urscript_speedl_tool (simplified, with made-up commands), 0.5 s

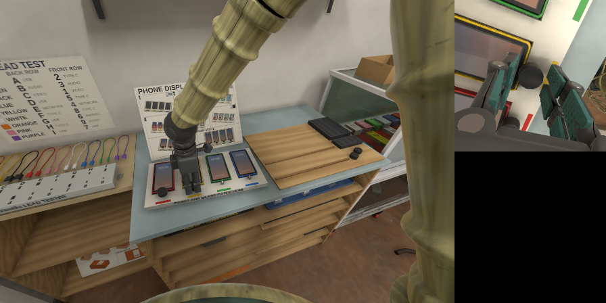R -121 487 406, 0 100 0, 29 0 -96, 41. Base. Camera 1390, 0 65 76, 100 0 0

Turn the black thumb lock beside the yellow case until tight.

speedl(in_tool([0.001, 0.000, 0.000, 0.00, 0.00, -1.92]), a=5)
rq_move(161)
set_base([0.000, 0.000, 0.000])
